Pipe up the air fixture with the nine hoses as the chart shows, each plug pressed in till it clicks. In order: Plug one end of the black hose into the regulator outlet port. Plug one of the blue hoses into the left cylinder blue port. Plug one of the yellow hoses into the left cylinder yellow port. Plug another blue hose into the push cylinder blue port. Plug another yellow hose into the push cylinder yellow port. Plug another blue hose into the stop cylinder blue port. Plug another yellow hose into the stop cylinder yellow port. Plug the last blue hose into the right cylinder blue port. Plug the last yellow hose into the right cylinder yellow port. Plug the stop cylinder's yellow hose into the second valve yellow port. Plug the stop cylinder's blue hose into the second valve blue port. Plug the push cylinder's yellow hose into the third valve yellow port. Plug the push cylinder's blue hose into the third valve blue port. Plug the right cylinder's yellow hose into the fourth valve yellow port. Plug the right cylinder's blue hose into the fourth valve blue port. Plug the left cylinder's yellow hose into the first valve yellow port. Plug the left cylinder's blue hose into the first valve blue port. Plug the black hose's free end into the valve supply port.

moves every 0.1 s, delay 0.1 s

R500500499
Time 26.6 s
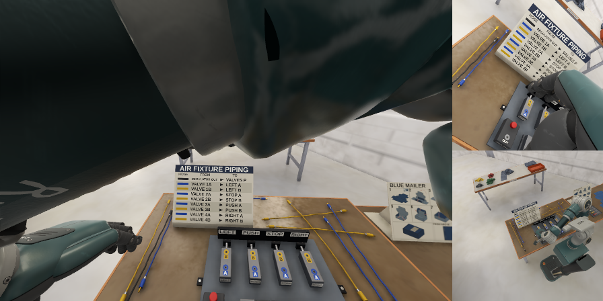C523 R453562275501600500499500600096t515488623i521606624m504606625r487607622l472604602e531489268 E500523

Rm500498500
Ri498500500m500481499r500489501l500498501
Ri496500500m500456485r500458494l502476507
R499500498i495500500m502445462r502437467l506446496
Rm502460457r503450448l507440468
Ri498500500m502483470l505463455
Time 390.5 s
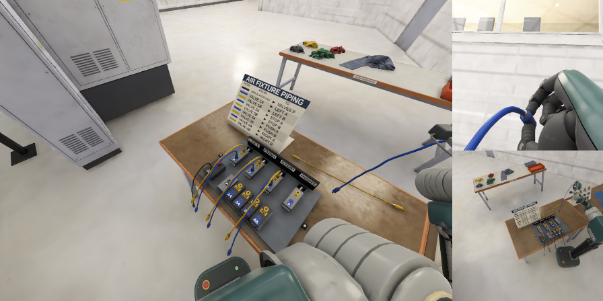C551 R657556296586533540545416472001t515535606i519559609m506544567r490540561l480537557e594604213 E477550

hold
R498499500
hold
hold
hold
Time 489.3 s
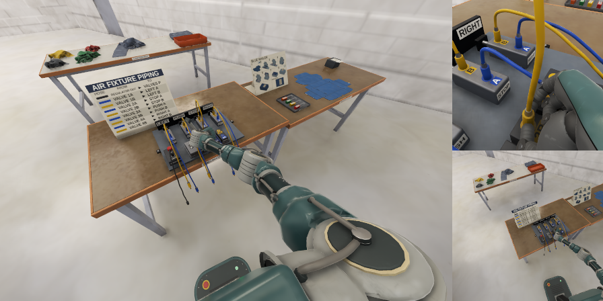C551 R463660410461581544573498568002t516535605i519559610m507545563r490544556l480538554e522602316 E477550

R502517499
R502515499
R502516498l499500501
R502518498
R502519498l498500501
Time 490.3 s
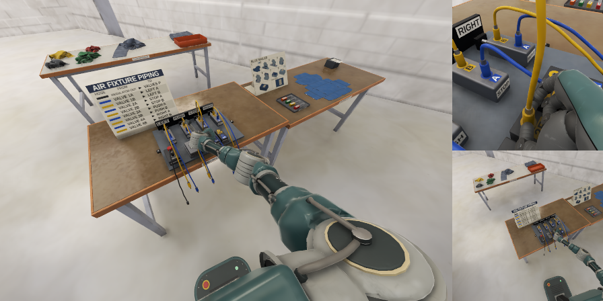C550 R462662411462580546573496568003t517535605i519560609m507545563r490544556l479537555e519602316 E477550

Rl501501499
hold
Rl501501498
hold
R502514498t500494502i500497497m500498512r500496512l499501506
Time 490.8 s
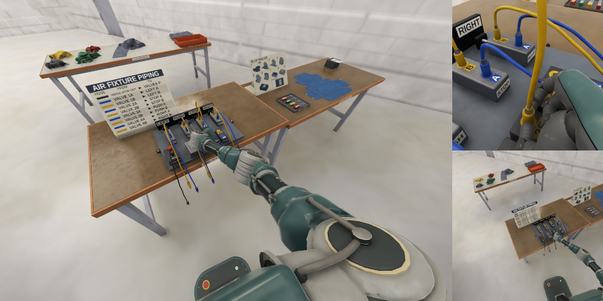C550 R462662411462581545573496568003t517535605i519560609m507545563r490544556l480538554e519602316 E477550

R502506498t500489502i498511498r500496514l499502507
R502502497t500488503i498513498r500498513l499502507
R502501497t500489502i497512499l499501505
Rt500493501i498506499r500501504
R504501497i498502500r499501501
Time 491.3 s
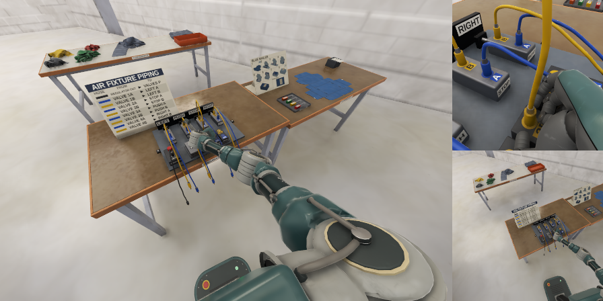C551 R463662409463582544574497568019t518523607i517572606m507543574r490540570l479540561e521602315 E477550

R505500495t499498500i499500500r499502500
R508498490t499500500i499498501r500501498
R514490483t499502500i499497501r500500497l500499499
R521479474t500504500i499497501r501499497l501499498
R524472467501500502500t500504499i499497500r500499497l501499498e552506496
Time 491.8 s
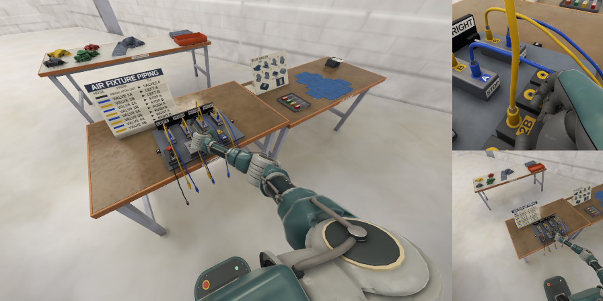C551 R468659403462581545574497568020t517522607i517571608m507543575r490541569l478539562e530605313 E477550

R524473462501500503500i500498500r500500498e550503494
R523475461t500502500i500498500l500500499
R521476461500500502500r500500499
R522478461500500502500
R526481461499500501500e539495489
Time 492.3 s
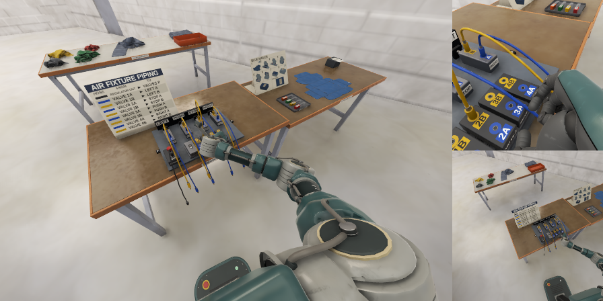C551 R481645384459579546574500567015t517526607i517568608m507543575r490540566l479539560e555608310 E477550

R532488465496500499500e538491491
R537498473491500496500e535489492
R540508481487501493500e530487493
R541514487486501491500
R541518490485501490500
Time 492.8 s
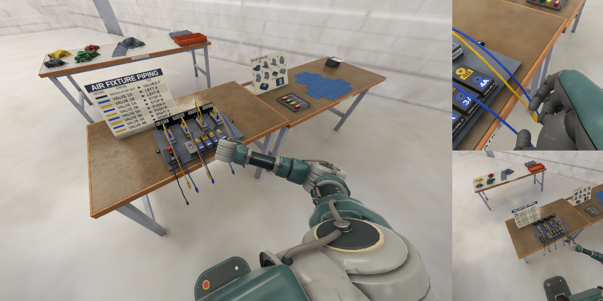C551 R500644370465587534575504566014t517526607i517568608m507543575r490540566l479539560e573603305 E477550

R541520491485501490500
R537525491487501491500
R531533491489501493500
R521541491492500495500e504503494
R512546492e499508494
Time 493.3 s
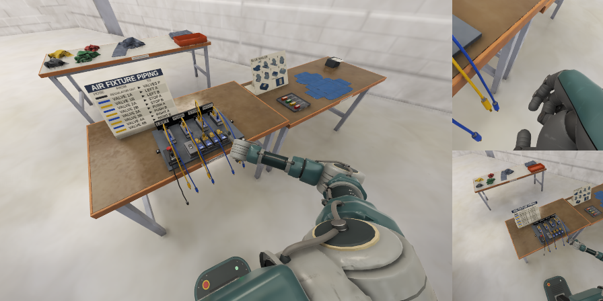C551 R520659365480597513576508564014t517526607i517568608m507543575r490540566l479539560e582600301 E477550

R506549492499500499500e495514492
R503549493e491517492
R501549494e488518493
R500550497e484518494
R498549502e478519496
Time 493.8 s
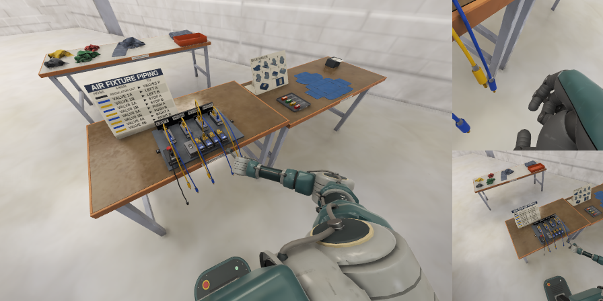C551 R523686362481598510576508564014t517526607i517568608m507543575r490540566l479539560e579606298 E477550

R495548507e471519499
R494536507
R496516503
hold
hold
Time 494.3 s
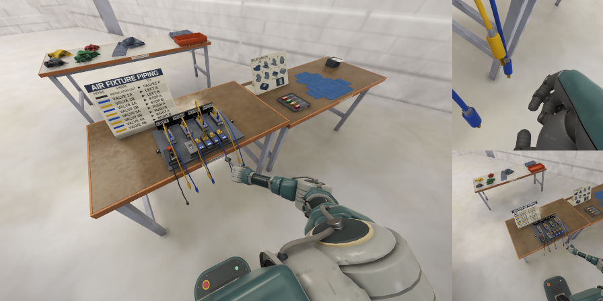C551 R521704364481598510576508564014t517526607i517568608m507543575r490540566l479539560e568615296 E477550

hold
hold
hold
R499499500
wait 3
R484504508501500498500
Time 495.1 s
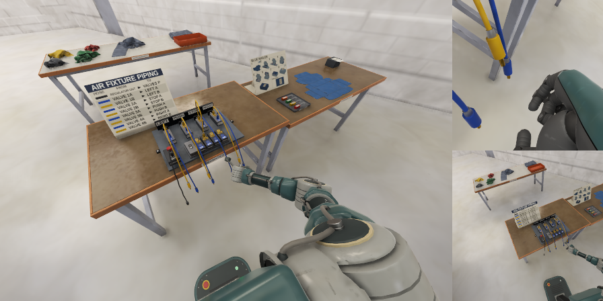C551 R521704365481598511576508564014t517526607i517568608m507543575r490540566l479539560e567615297 E477550

R470508516502500497500
R467509518502500497500
R476509516
R488505509
hold
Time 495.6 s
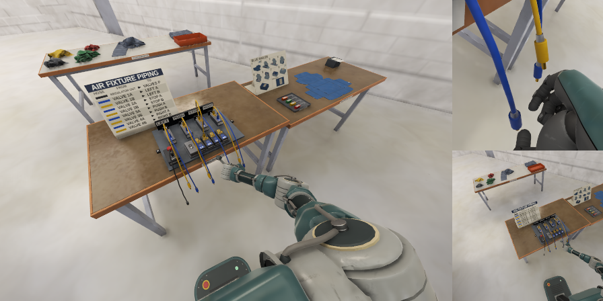C551 R509708372485598513577504564014t517526607i517568608m507543575r490540566l479539560e551618300 E477550

hold
hold
hold
hold
R496499502t501504500i501495500
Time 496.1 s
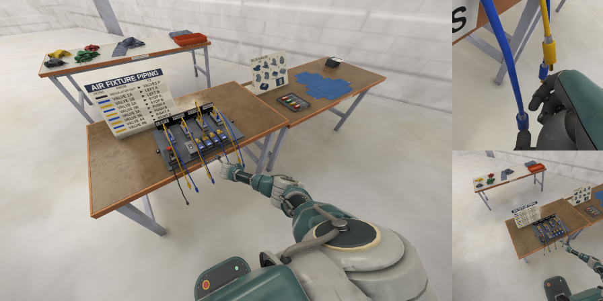C551 R509708373485598513577504564014t517526607i517568608m507543575r490540566l479539560e549618300 E477550

R493499503
R494499502i500495500
Rt500502500i501495500
Rt500502500i501495500
Rt500502500i501495500
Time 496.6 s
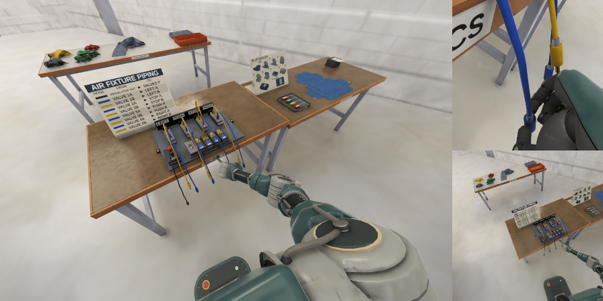C551 R507708374485598513577504564006t518531607i518561608m507543575r490540566l479539560e547618301 E477550

Rt500503500i500495500
Rt500503498i500496498m500500499
Rt501513493i502488492m500500497r500500497l500500498
Rt503521486i505481485l501500497
Rt503523486i505479484m500500497r500500497
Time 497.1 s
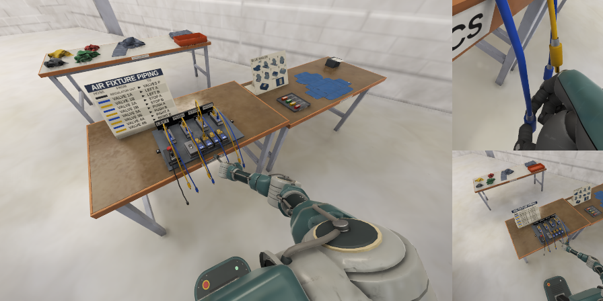C551 R507708374485598513577504564002t518533606i518557607m507543573r490540565l479539559e547618301 E477550

Rt502520489i504480487m500500497r500500497l501501497
Rt501514494i503485492m500500497r500500497
Rt501508497i502491496m500500497r500500497l500500498
Rt500510495i501493495m500501498r500500497l500500498
Rt501512492i502491492m500501498l500500498
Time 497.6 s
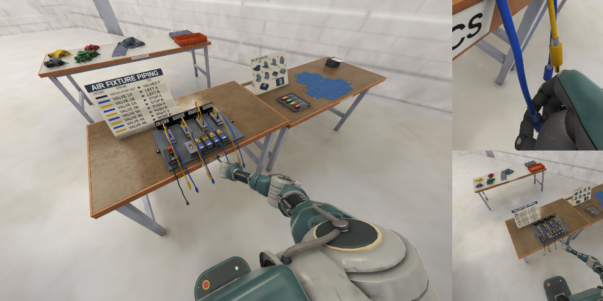C551 R507708374485598513577504564000t519539605i520550605m507544565r490540560l479540555e547618301 E477550

Rm500501498r500501497l500501498
Rt501516491i502487492l500501498
R500499498i502486492
Ri503486491r500501499l500501499
R500499499t501518489i503484489l500501499
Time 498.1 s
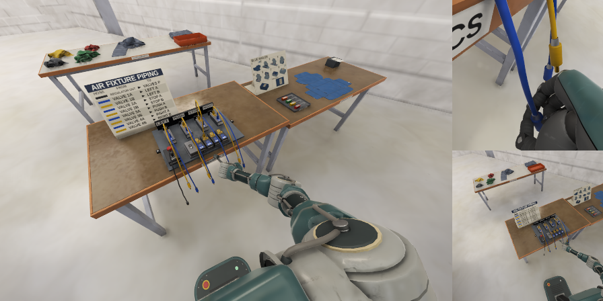C551 R507708374485598513577504564000t519540605i520549606m507546562r490541557l478541552e547618301 E477550

Rt502519488i504484488r500502499
hold
Rt502519487i504483487
Rr499501500
hold
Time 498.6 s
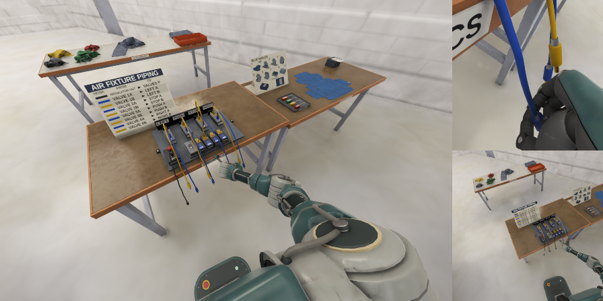C551 R507708374485598513577504564000t518540606i520549607m507546562r490543556l478542551e547618301 E477550

Rt502520487
Rt501515490i503487490m500499501r500500501l500500501
Rt500503497i500501497m500497504r500498504
Rt499489500i498515500m500498509r500498508l501498504
Rt499487501i498518501m500499511r500499504l501497507
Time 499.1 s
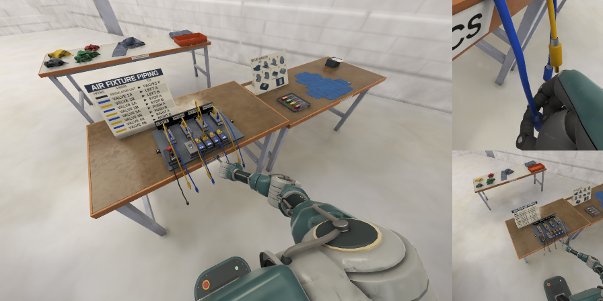C551 R507708374485598513577504564000t518540606i519551607m507544564r490542559l478542552e547618301 E477550

Rt499486502i498516501m499500510r500500502l501498506
Rt499493500i499507500r500500502
Ri500501500m500501501l500500502
Rr500500502
Rm500500499r500500502
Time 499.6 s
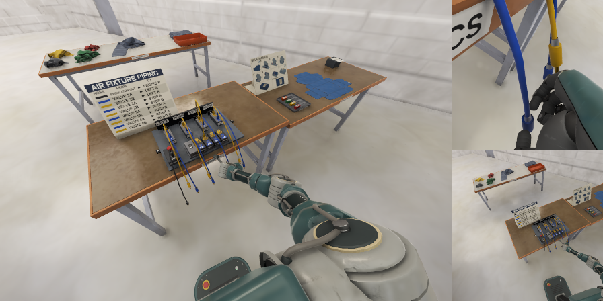C551 R507708374485598513577504564016t517525606i517569608m506544575r490541564l478539559e547618301 E477550

hold
Rr500499501
R500499498
R505496493
R513492486
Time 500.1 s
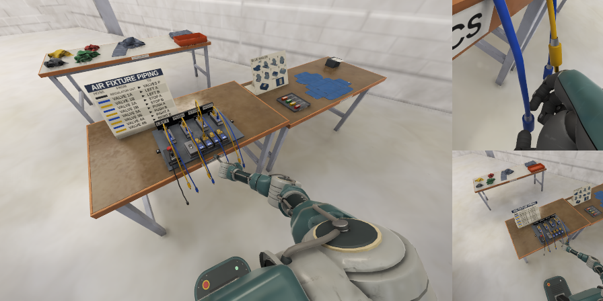C551 R507708374484598513577504564015t517525606i517568608m506543574r490540566l478539560e547618301 E477550

R518489481e533496495
R518488480
R512492485
hold
hold
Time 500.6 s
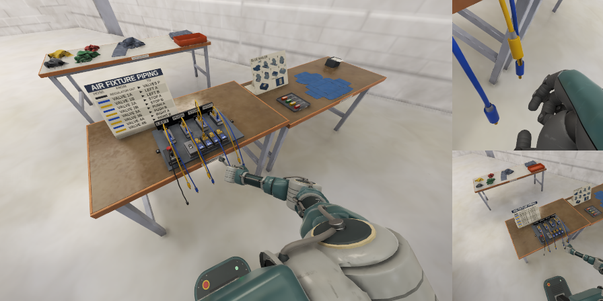C551 R515703366484598513577504564015t517525606i517568608m506543574r490540566l478539560e561616298 E477550

hold
hold
R493505508
R486511516500499499500
R483511517
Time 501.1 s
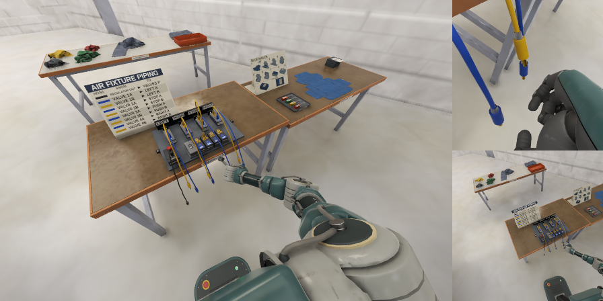C551 R512705369485598513577504564015t517525606i517568608m506543574r490540566l478539560e559617298 E477550

R487507512
R494503506
hold
hold
hold
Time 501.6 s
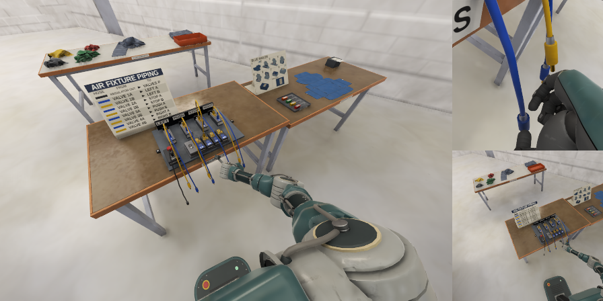C551 R509708373485598513576503565015t517525606i517568608m506543574r490540566l478539560e549618300 E477550

R497500500t501502500i500497500
R496500502t501505500i501495500
hold
R499500500i500495500
Rt500502500i500495500
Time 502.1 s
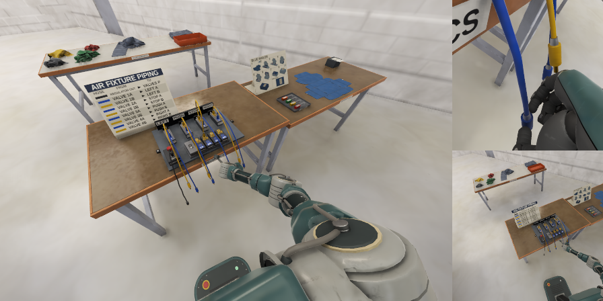C551 R508708374485598513576503565009t518530606i518564608m506543574r490540566l478539560e547618301 E477550

Ri500495500
Rt500502500i501495500
Rt500503500i501495500
Rt500503499i501496498
Rt501513493i502488491m500500498r500500498l501501498
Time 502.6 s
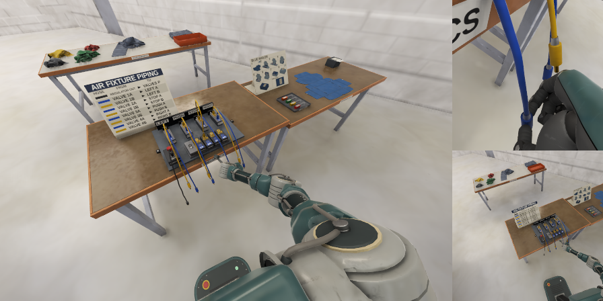C551 R508708374485598513576503565004t518532607i519558609m506543574r490540566l478539560e547618301 E477550

Rt503522487i504480485m500500497r500500497
Rt503524485i505478483m500500497r500500497l501501497
Rt503525484i506476482m500500497r500500497
Rm500500497r500500497l500500498
Rl502496501
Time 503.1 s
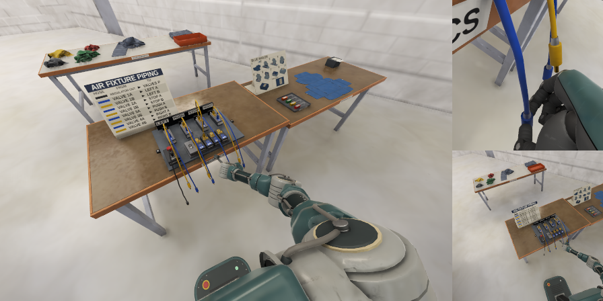C551 R508708374485598513576503565002t518533607i518558609m506543570r490540562l479540556e547618301 E477550

hold
Rm500500499
hold
hold
Rl501500500
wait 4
R500479497
R501459496e529488505
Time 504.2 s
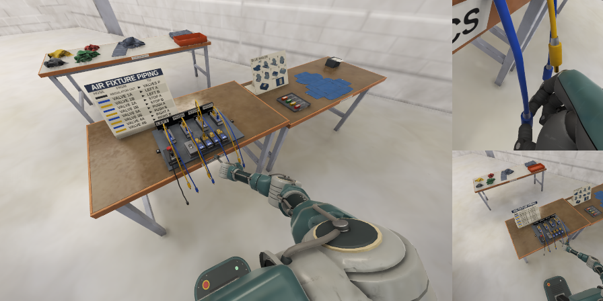C551 R508708374485598513576503565002t518534607i518558609m506543568r490540561l480536557e547618301 E477550

R502450496e531485507
R501451496500500500500e526486505
R498451496501500501500e523487504
R496451497503500502500e520486504
R493451499505500504500e517487504
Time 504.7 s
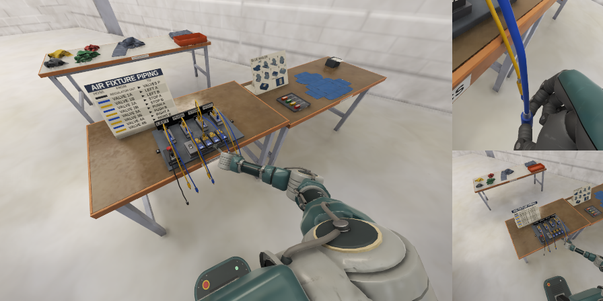C551 R508682372484598514576503565002t518534607i518558609m506543568r490540561l480536557e562612303 E477550

R490452499506499505500e514489504
R488453499507499505500e512490504
R487453500507499505500
R485455502508499506500
R481458505508499506500
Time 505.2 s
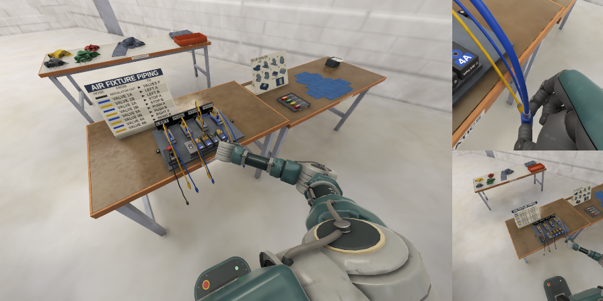C551 R502657373475593526575502566002t518534607i518558609m506543568r490540561l480536557e569606305 E477550

R474464511508500506500
R468472516508500506500e480498512
R464481520508499506500e474499512
R463488523507499505500e470501511
R464499525506499504500e466503509
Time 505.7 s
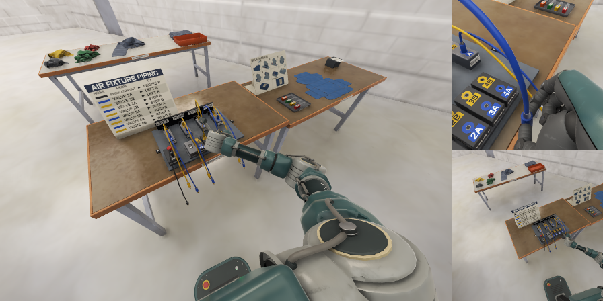C551 R486641382464585538574501567002t518534607i518558609m506543568r490540561l480536557e561604310 E477550

R467509527505500503500e465503508
R474521528503500502500e466502506
R481527525
R490518515
R497506504
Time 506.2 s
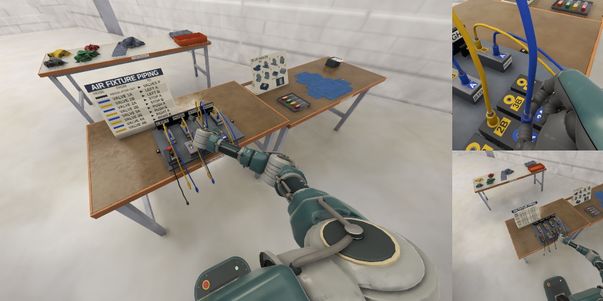C551 R472649396461582542574500567002t518534607i518558609m506543568r490540561l480536557e543606313 E477550

hold
hold
hold
hold
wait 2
R497509501500500498500
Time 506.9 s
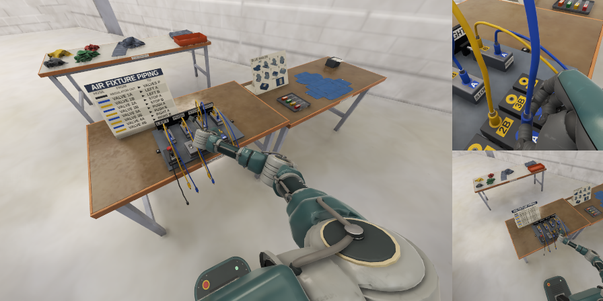C551 R472650397461582543574500567002t518534607i518558609m506543568r490540561l480536557e542606313 E477550

R495516504500500496500
R495512502500500496500
R498503500
hold
hold
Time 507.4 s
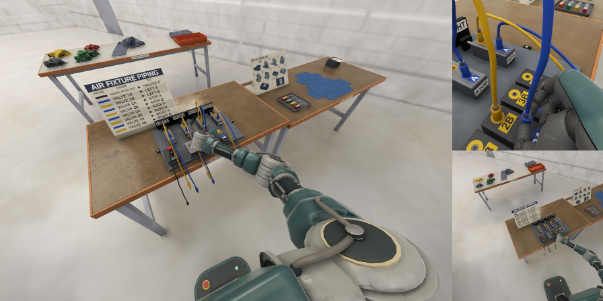C551 R470655398465583543574497567002t518534607i518558609m506543568r490540561l480536557e537606313 E477550

hold
hold
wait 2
R500501499
R500505499
R500508499
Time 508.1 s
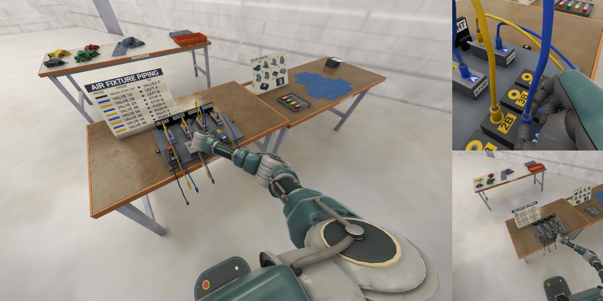C551 R470655398465583543574497567002t518534607i518558609m506543568r490540561l480536557e537606313 E477550

R500507499
R500506499
R500507499
hold
R501504498
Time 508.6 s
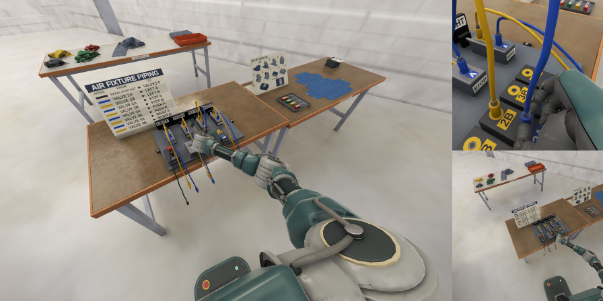C551 R470658399464583543574497567002t519534607i518558609m506543568r490540561l480536557e536607313 E477550

R501505498
hold
R500504499
R500504499
R500505498
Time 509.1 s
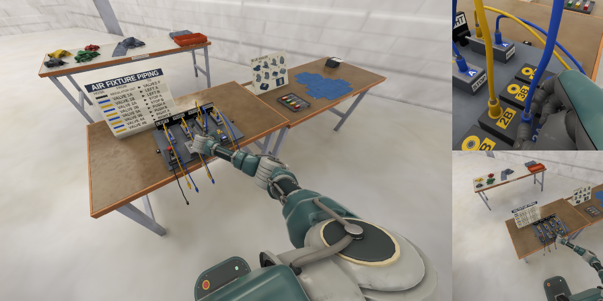C551 R470659399464583543574497567002t519533607i518558609m506543568r490540561l480536557e536607313 E477550

hold
R500505499500500499500
hold
hold
hold
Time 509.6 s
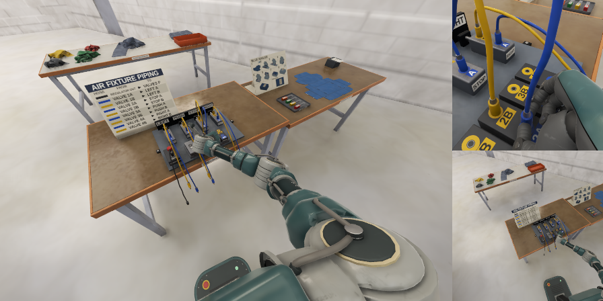C551 R470659399465583543574496567002t519533607i518558609m506543568r490540561l480536557e536608313 E477550

R501506498500500500500
R500508498502500500500
R500511498503500499500
R500514498
R501515498
R501517498
